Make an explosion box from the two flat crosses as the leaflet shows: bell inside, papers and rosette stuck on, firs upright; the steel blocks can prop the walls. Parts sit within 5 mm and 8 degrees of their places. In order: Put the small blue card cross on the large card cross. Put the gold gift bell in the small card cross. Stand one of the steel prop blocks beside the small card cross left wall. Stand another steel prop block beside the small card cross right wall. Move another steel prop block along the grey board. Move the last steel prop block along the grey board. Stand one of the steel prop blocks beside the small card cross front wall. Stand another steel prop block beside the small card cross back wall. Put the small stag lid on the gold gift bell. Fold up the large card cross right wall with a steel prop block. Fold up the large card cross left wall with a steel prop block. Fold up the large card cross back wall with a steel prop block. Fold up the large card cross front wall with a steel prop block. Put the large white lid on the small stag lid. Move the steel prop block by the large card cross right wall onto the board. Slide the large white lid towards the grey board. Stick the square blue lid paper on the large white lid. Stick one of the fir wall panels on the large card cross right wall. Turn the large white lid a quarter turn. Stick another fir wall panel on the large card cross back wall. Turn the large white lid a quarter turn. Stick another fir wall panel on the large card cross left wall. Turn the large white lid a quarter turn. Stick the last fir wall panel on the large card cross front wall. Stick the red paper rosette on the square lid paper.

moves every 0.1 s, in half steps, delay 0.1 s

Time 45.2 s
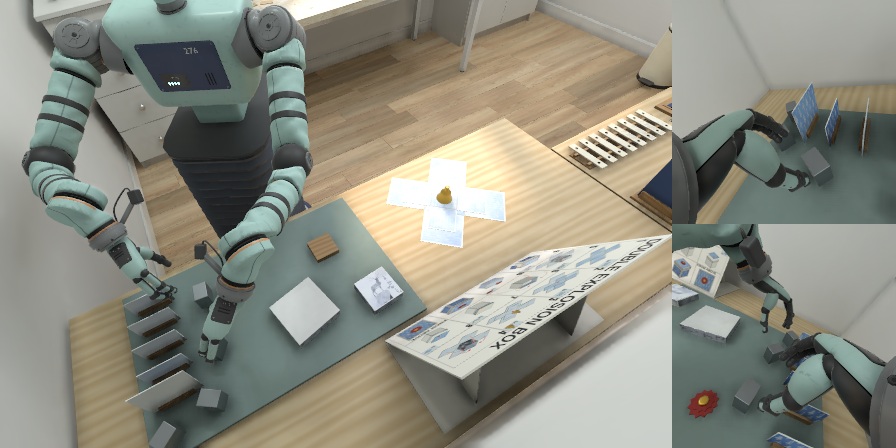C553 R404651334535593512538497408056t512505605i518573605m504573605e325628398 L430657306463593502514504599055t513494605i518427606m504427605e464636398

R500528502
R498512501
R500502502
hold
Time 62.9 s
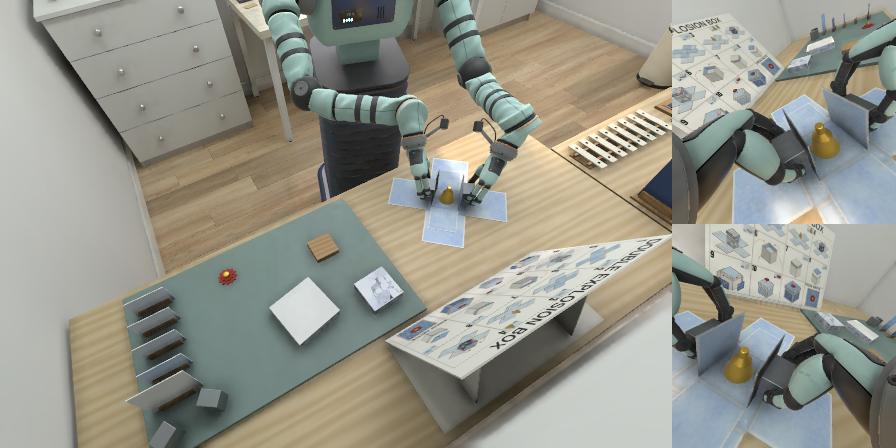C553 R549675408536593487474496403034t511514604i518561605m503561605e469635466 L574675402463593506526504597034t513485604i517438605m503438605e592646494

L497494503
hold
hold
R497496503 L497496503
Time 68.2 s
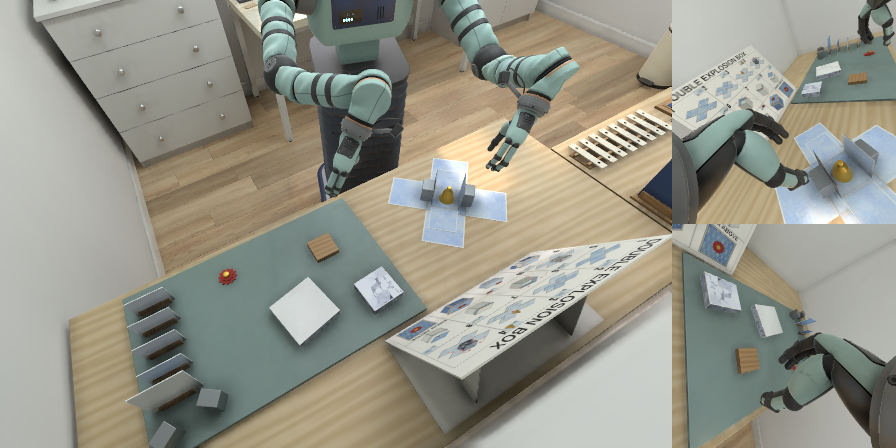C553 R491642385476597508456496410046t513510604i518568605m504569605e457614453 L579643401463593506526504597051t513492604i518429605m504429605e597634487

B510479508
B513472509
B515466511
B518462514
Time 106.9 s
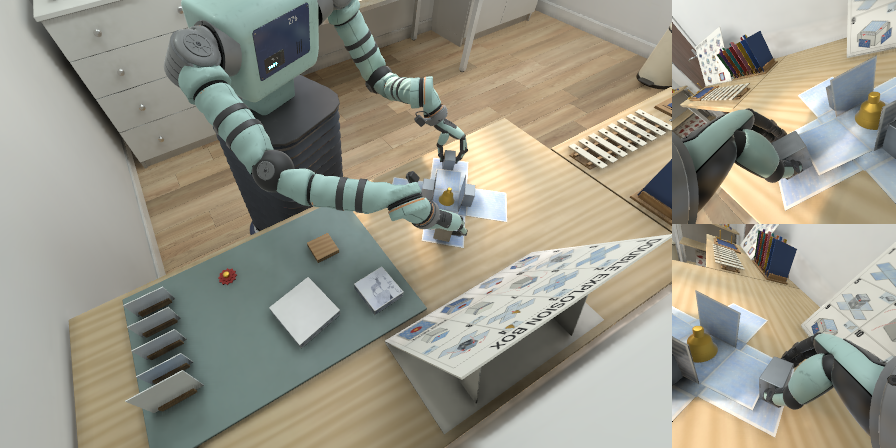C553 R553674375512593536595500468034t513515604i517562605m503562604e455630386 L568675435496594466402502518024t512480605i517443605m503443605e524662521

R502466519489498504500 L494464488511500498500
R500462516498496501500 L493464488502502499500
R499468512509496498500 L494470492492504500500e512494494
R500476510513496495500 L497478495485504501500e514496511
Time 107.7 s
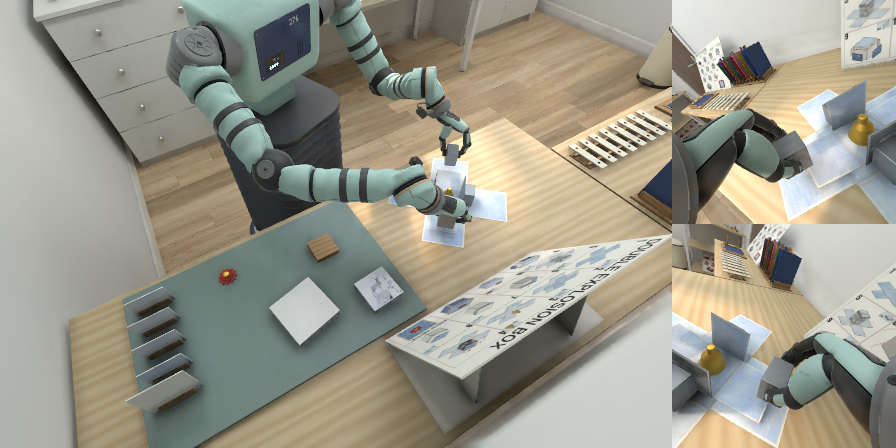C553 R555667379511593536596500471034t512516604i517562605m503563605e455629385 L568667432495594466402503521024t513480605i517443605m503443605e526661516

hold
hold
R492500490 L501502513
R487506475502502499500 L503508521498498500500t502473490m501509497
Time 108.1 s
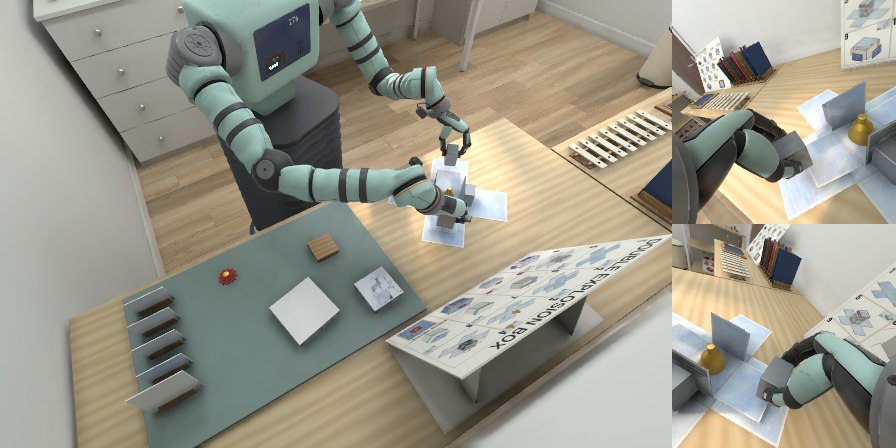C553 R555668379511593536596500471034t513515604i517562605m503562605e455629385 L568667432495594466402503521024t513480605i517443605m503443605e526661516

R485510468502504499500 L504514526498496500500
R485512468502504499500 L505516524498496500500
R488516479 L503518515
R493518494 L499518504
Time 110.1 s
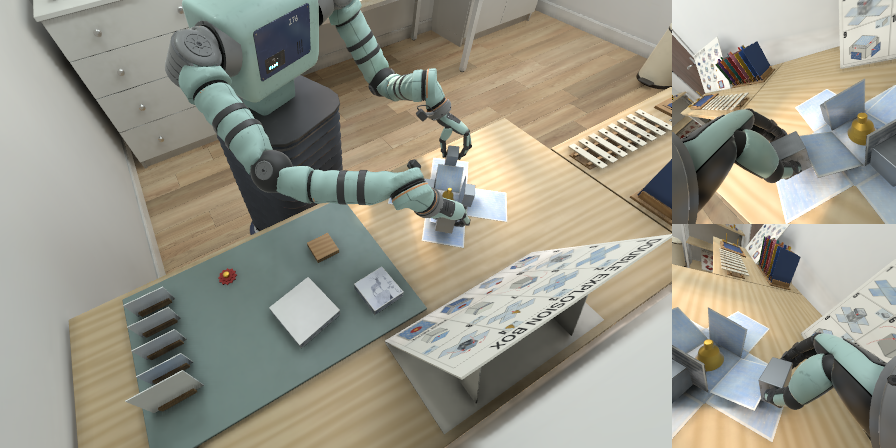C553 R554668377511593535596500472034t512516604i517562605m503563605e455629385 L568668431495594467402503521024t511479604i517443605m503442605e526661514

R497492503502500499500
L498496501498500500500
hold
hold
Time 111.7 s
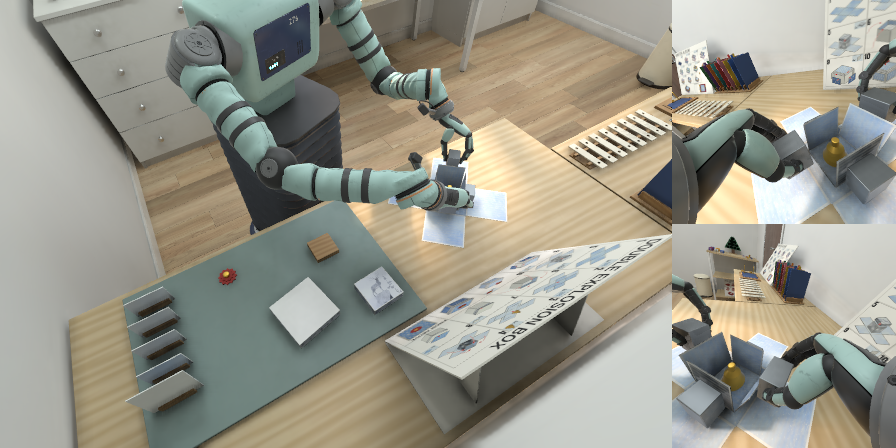C553 R557664387512586550598498480034t513515604i517562605m503562605e457629387 L566665423488588454404503529024t514479604i517443605m503442605e527660516

R501542523489500504500e510512517 L492540490511500496500
R500538518489500504500 L494532490509500498500t502473490i500517494
R501524515494500501500 L496520491
R499512514496500499500 L496508491502500499500
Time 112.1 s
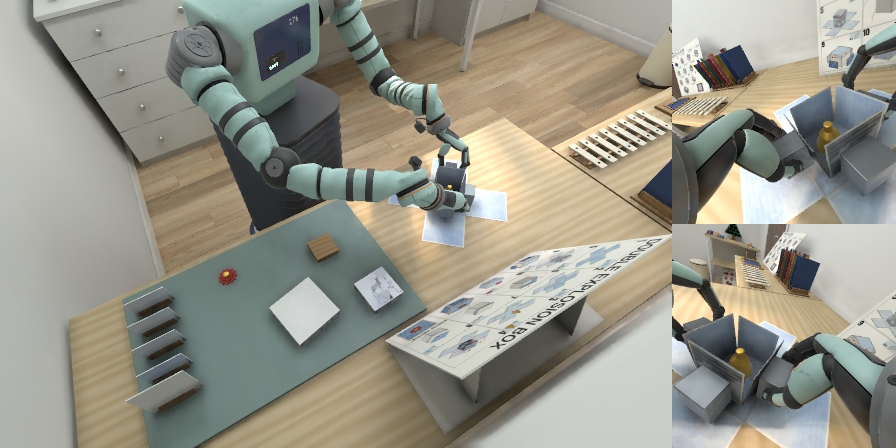C553 R558674391510589544598499480034t513515604i517562605m503562605e458632390 L566674421490591460404502529024t513479604i517443605m503442605e526660514

R499502512 L494500492
R498496510 L495494495
hold
hold
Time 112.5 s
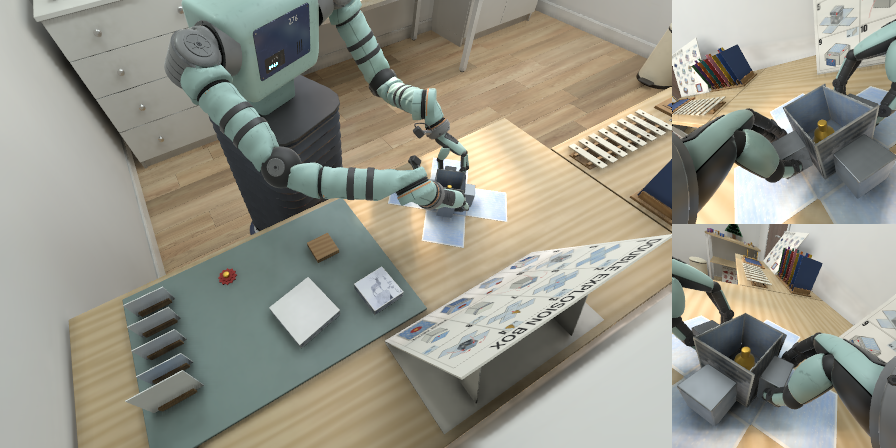C553 R558675393510590543598499480034t514515604i517562605m503562605e458633391 L565676419491592461404503529024t513479604i518443605m503442605e526660512

hold
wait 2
R497500503 L498498501
R497506503t502521495i500487497m500493498 L498502500t502479493i499513496m501507497
Rt500507499i500495499m500498499 L498502500t501493498i500505499m500502499
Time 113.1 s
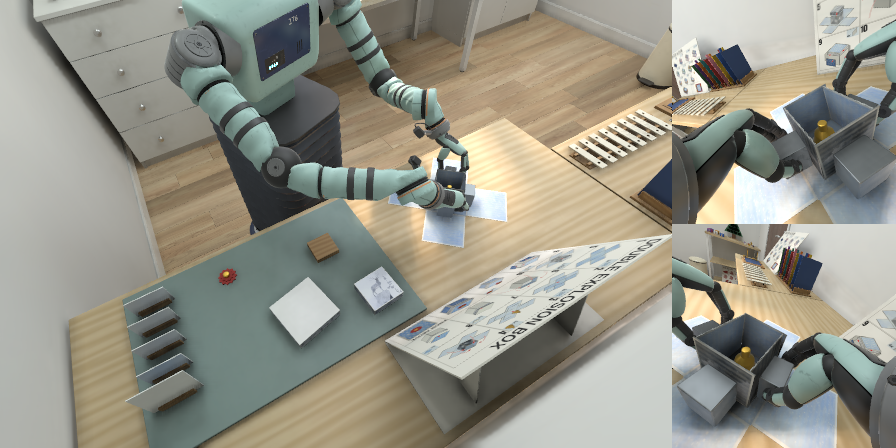C553 R558675393510590543598499480034t514515604i517562605m503562605e459633391 L565676419491592461404503529024t513479604i518443605m503442605e526660512

Rt500499500i500501500m500501500 Lt500501500i500499500m500499500
R499504506i500501500m500501500 Lt500501500m500499500
Rt500498500i500502500m500502500 L498498500t500501500i500498500m500498500
Rt500498500i500502500m500502500 Lt500502500i500498500m500497500
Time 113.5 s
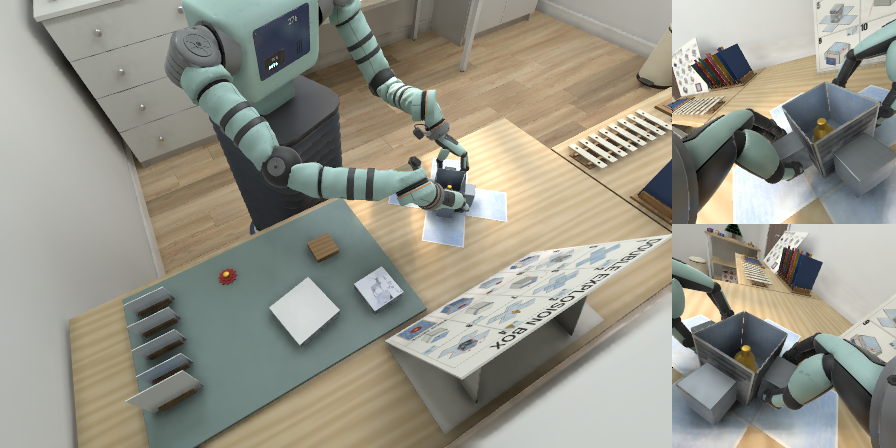C553 R558676393510590543598499480038t513513605i517564605m503564605e459633392 L565676419491592461404503529028t512482605i517441606m503441605e526660512

Rt500494500i500506500m500506500 Lt501505500i500494500m500494500
Rt500493500i500507500m500507500 Lt501508500i500493500m500494500
Rt500495500m500505500 Lt500505500
Rt500498500i501502500
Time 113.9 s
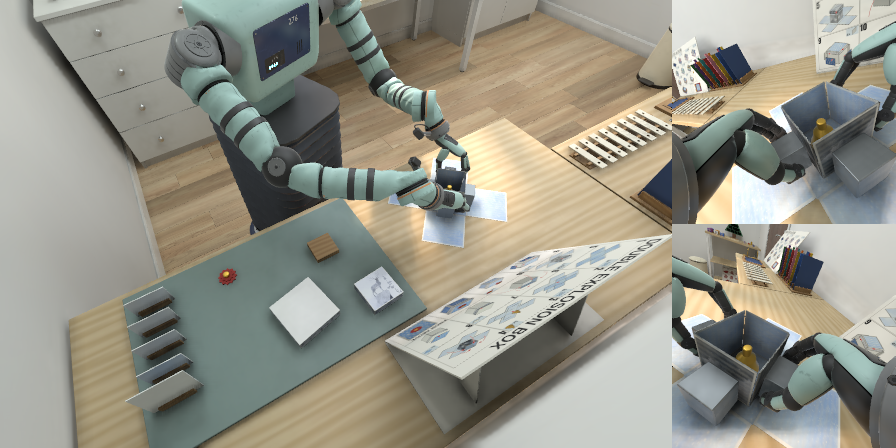C553 R558676393510590543598499480048t513509605i517569605m503569605e459633392 L565677419491592461404503529037t513486605i518436606m503436605e526660512

hold
hold
Rt500501500 Lt500499500
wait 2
R497488497500500502500 L499488506
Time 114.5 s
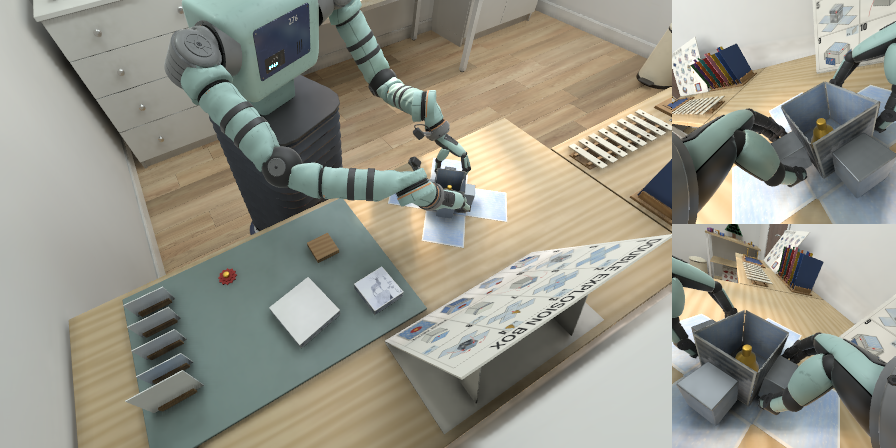C553 R558676393510590543598499480051t513507605i518571605m503571605e459633392 L565677419491592461404503529042t513488604i518433606m503434605e526660512

R496476491 L500480508498498500500
R495460485 L502476511
R493450478500502500500 L501470513e510496502
R485438468 L502456519e514494501
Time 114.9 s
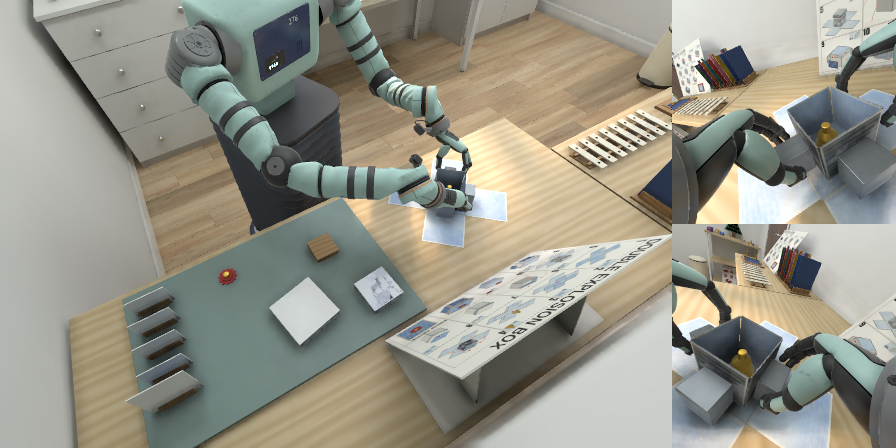C553 R558672391509590543598500480051t513507605i518571605m503571605e459631390 L566673420491591460404503528041t513488604i518433606m503434605e526660512

R476432460500502500500t500497500i500503500m500503500 L503448521
R458452449491516502500t500492500i500508500m500509500 L502456519
R442478441482532506500t500486500i500514500m500514500 L501468513
R428490430480538508500t500484498i500515499m500516500 L499482506
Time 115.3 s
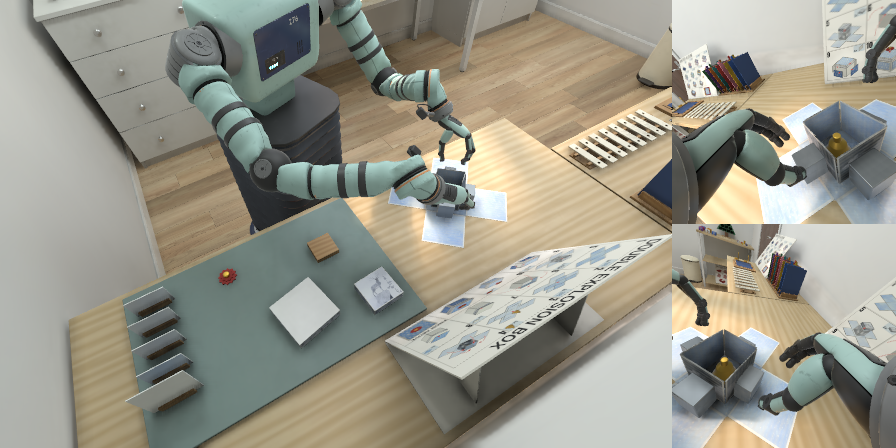C553 R553660382511591540597500474056t513505605i518574605m503574605e453627382 L566664424491591460404503529041t513487604i518433605m503434605e528659513

R420494420479538510500t500489498
R417496417481538512500
R417496415480540514500
R419496416482540516500
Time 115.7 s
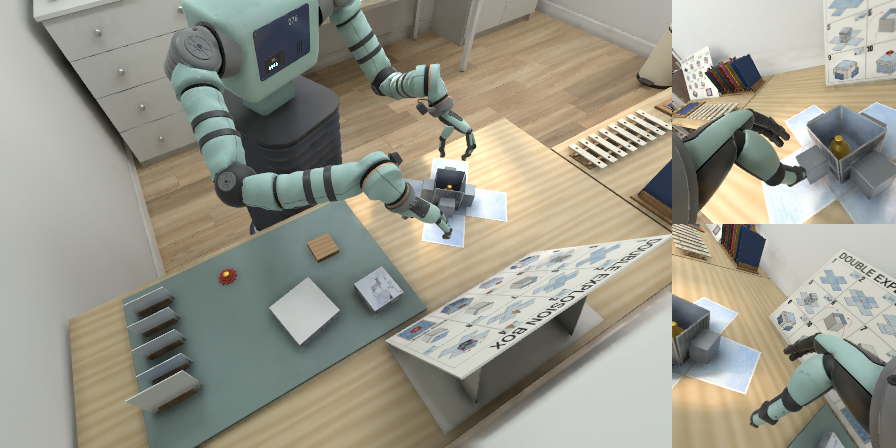C553 R536659364514597521585500447081t513490603i518589604m503589605e436627373 L566663425491591460404503529041t513487604i518433605m503434605e528659512

R419496416484540517500
R422494420484538517500
R430496428486534517500
R449496445491526514500
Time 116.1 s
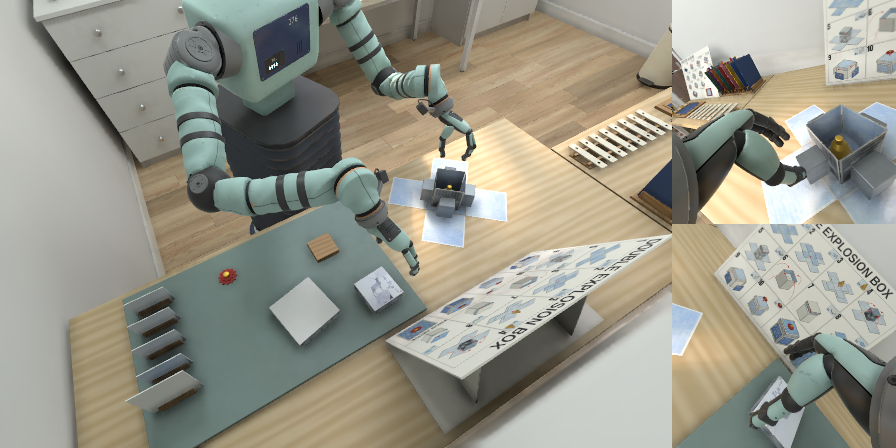C553 R518659345506600506565500424081t513489603i518589604m503590605e426624369 L566663425491591460404503529041t513487604i518433605m503434605e528659512

R469496466494516509500
R485496486
R494498499500502502500
R500496502
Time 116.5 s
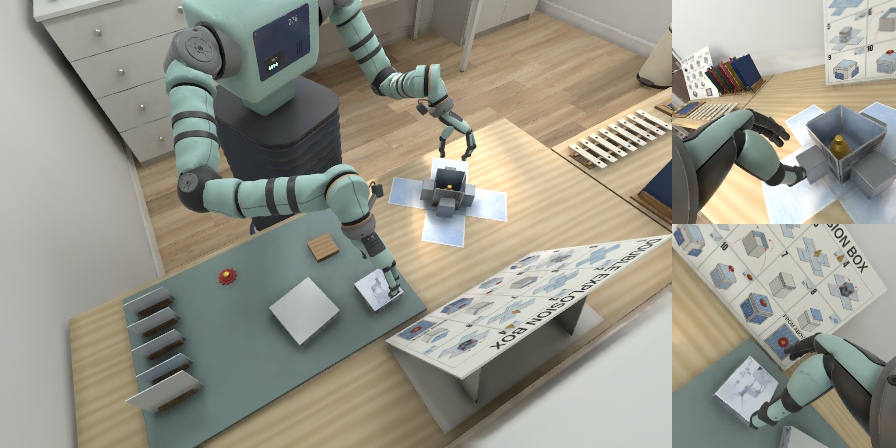C553 R510659337500600500554500416081t513489603i518589604m503590605e423622367 L566663425491591460404503528041t513487604i518433605m503434605e528659512

hold
hold
hold
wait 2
R501498504 L500498502
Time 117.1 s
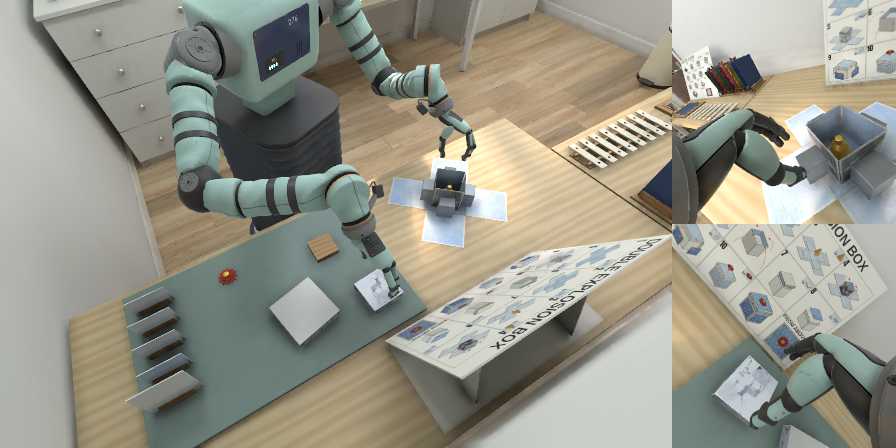C553 R510659337500600501554501416081t513489603i518589604m503590605e423622367 L566663425491591460404503529041t513487604i518433605m503434605e528659512

hold
hold
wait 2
R498514501498500500500
R498532501
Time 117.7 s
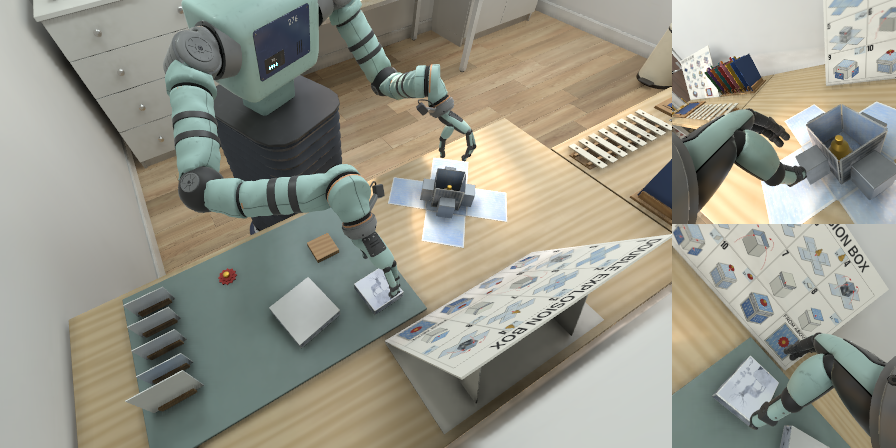C553 R510659337500600501554501416081t513489603i518589604m503590605e423622368 L567663425491591460404503528041t513487604i518433605m503434605e528659512

R500548502
R498558500
R498552501
R498540501
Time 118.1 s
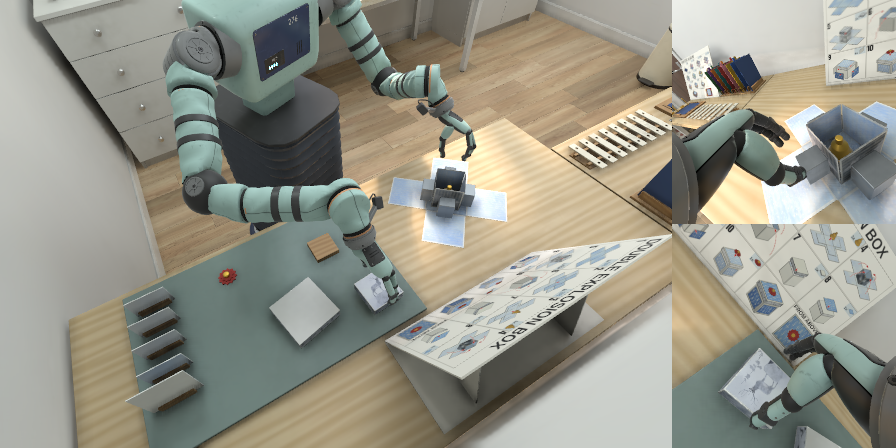C553 R510670337500600500554500416081t513489603i518589604m503590605e423627370 L567663425491591460404503528041t513487604i518433605m503434605e528659512

R500528502 L499496504
R499518504
R499508504
hold
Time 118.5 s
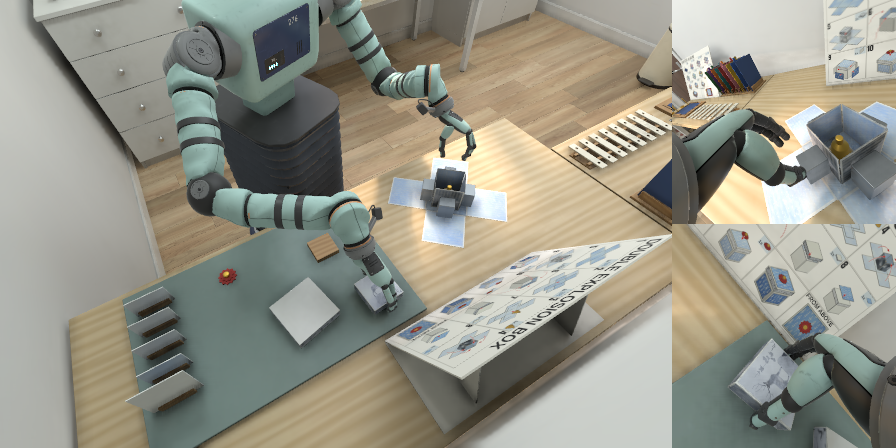C553 R510677337500600500554500416081t513489603i518589604m503590605e424630371 L567663425491591460404503529041t513487604i518433605m503434605e528659513

hold
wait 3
Rt500510501i500495501m500494500
hold
Rt500508501i500495500m500494500
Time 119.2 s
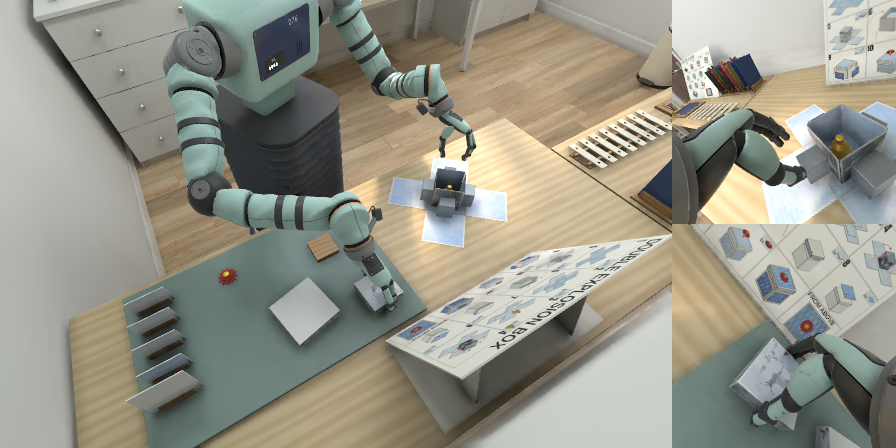C553 R510678337500600500554500416080t513494604i518586605m503587605e424630371 L567663425491591460404503528041t513487604i518433605m503434605e528659513

Rt500502500i500499500m500494500
Rt500506501i500496501m500498500
Rt500511502i500494502m500497501
Rt500512502i500493502
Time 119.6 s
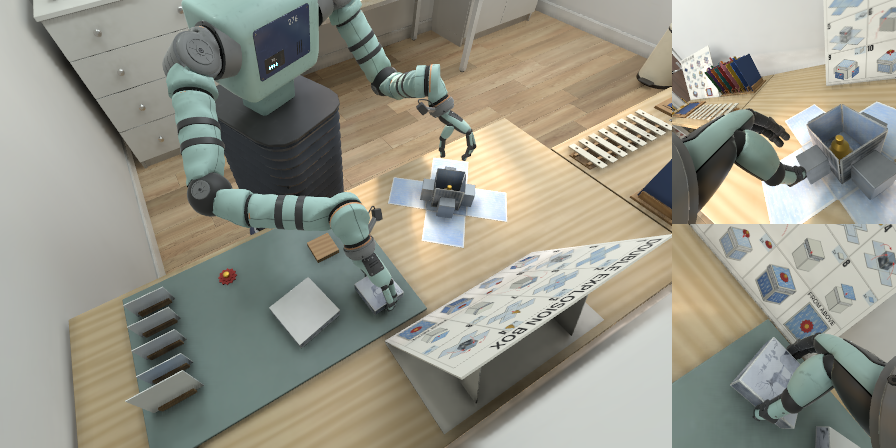C553 R510678337500600500554500416075t513496604i518585605m503584605e424630371 L567663425491591460404503529041t513487604i518433605m503434605e528659513

Rt500512501m500496500
Rt500511501m500496500
Ri499493501
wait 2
R498486501 L500476502
R498472501 L500448502
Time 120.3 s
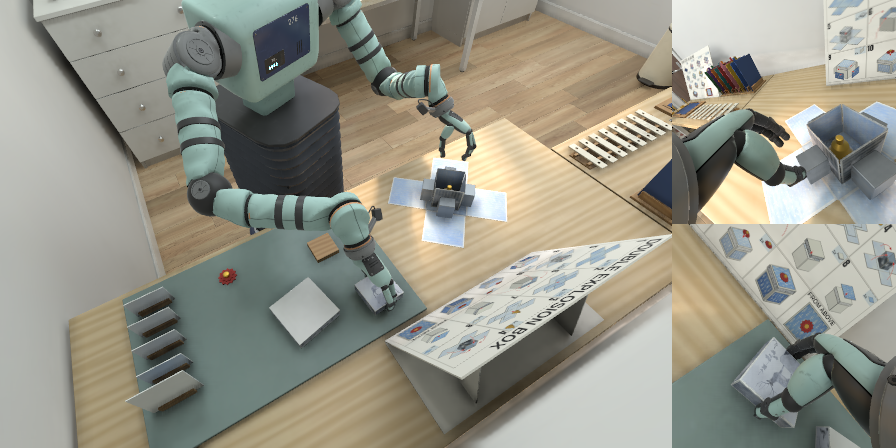C553 R510677337500600500554500416074t513498604i518584605m503584605e424630371 L567662425491591460404503528041t513487604i518433605m503434605e528659513

R500452502 L503416507
R501434502 L508394518500502500500e524470458
R504418509 L524410549506514493500
R510412519500498500500 L541438581511528486500
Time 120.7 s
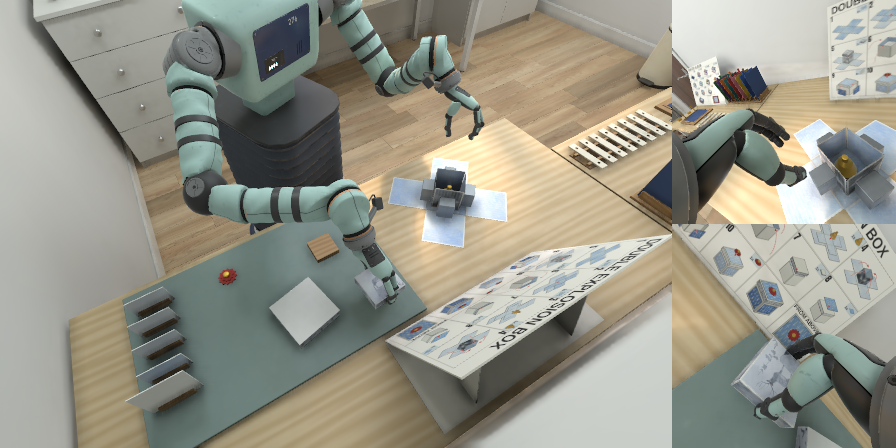C553 R510666337500600500554500416074t513498604i517584605m503584605e423627370 L568644428491591460405504531041t513487604i518433605m503434605e530655506

R534436549500488500500e528476494 L551460600512534484500
R556468579500476502500 L553472607510534484500
R567486593500468502500 L553478607508532483500
R571494601500468500500 L547480597506528483500
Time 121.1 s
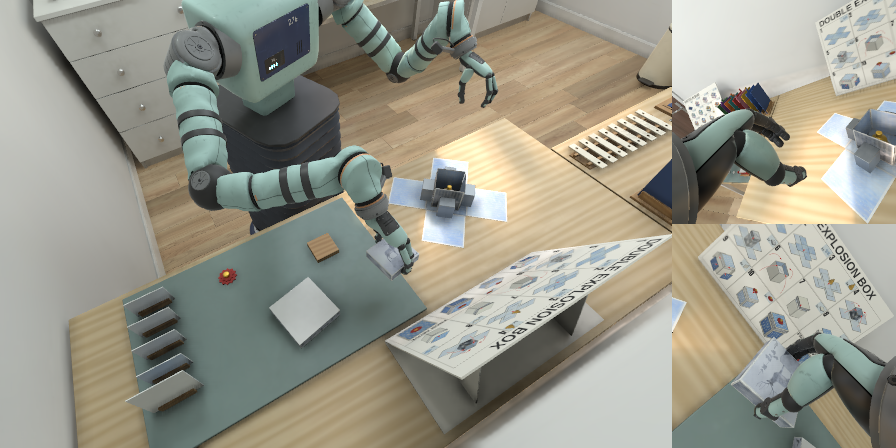C553 R519655349499600499564500423074t513498604i517584605m503584605e428622368 L580636450494595470416512553041t513487604i518433605m503434605e540652519

R571494603500468498500 L533484571505520487500
R571494603500468498500 L521488544504514493500
R571496601500468500500 L510492521
R572494599502468500500
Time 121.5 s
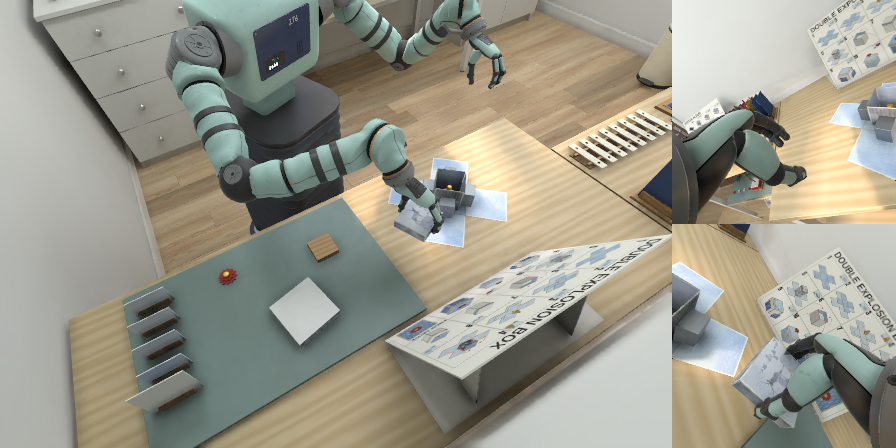C553 R536655371500600499581500441074t513498604i517584605m503584605e442624374 L587634463498596473426517565041t513487604i518433605m503434605e543649532

R569494600502468499500
R569494600500468498500
R566494595500470498500
R560494588500474498500
